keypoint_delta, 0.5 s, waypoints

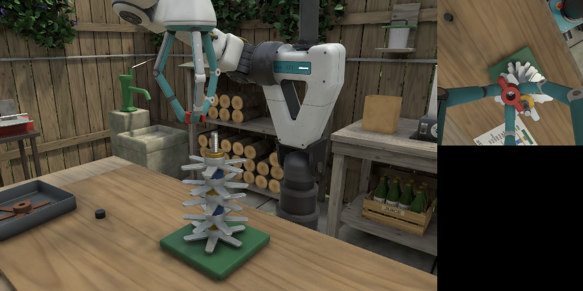R -47 121 569, -1 100 1, 98 1 -21, 19, tips 0 -16 198, 15 9 198, -12 7 198. Base. Camera 376, 0 29 96, 100 1 0

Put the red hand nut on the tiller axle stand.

R538503470515501496487500502t500515495i479486490m518490493 B500500500
